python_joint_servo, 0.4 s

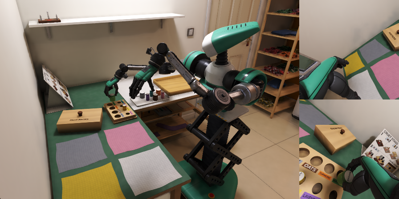R joints 22 68 -2 82 67 -62 0, 528 -556 112, 0 -1 -100, 99 -12 0, 35, tips 15 22 124, 24 72 125, 6 73 125, -10 42 56, -22 42 51. L joints 97 10 -54 81 48 -107 52, 566 -4 375, 0 1 -100, -100 0 0, 96, tips 15 12 123, 21 -106 124, 4 -106 125, -13 -107 122, -28 -104 102. Torso joints 244. Base. Camera 992 795 815, -45 -76 -47, -86 50 0
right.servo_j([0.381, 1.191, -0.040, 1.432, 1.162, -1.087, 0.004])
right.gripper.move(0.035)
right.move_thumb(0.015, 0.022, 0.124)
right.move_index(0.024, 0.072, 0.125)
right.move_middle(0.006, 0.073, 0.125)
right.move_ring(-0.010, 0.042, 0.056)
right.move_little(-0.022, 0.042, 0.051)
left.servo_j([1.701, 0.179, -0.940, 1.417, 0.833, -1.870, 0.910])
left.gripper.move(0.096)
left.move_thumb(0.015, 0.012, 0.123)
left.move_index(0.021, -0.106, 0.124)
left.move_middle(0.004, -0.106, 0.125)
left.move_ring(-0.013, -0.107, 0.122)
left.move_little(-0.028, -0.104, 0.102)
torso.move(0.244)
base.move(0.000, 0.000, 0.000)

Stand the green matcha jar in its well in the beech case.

right.servo_j([0.532, 1.095, -0.150, 1.304, 1.099, -1.060, -0.060])
right.gripper.move(0.020)
right.move_thumb(0.016, 0.037, 0.122)
right.move_index(0.023, 0.065, 0.124)
right.move_middle(0.006, 0.066, 0.123)
right.move_ring(-0.010, 0.042, 0.057)
left.servo_j([1.701, 0.180, -0.939, 1.419, 0.834, -1.871, 0.911])
